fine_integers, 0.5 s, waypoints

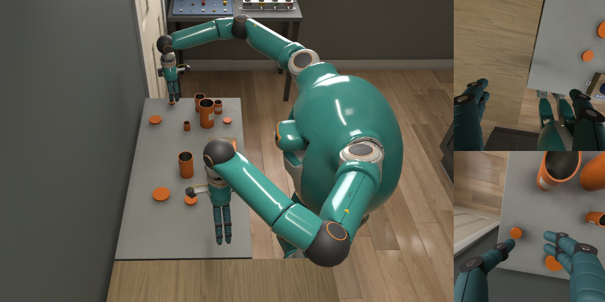R 497 -498 74, -2 1 -100, -13 99 1, 45, tips 0 -32 145, 12 31 147, -12 31 147. L 420 255 228, 0 0 -100, 0 -100 0, 126, tips 0 75 145, 12 -74 147, -12 -74 147. Base. Camera 521 887 1119, -13 -69 -71, -98 17 1
49715,-49755,7437,1957,-31159,-182,4530,0,-3184,14522,1152,3052,14666,-1152,3060,14676,41958,25452,22825,-31406,-4,-6,12610,0,7514,14544,1152,-7406,14654,-1151,-7406,14654,0,0,0

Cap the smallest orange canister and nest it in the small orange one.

50127,-52403,4264,1977,-31285,11,4564,0,-3212,14528,1151,3049,14673,-1152,3082,14682,41966,25461,22815,-31405,-4,3,12610,0,7514,14544,1151,-7406,14654,-1151,-7406,14654,7,1,1
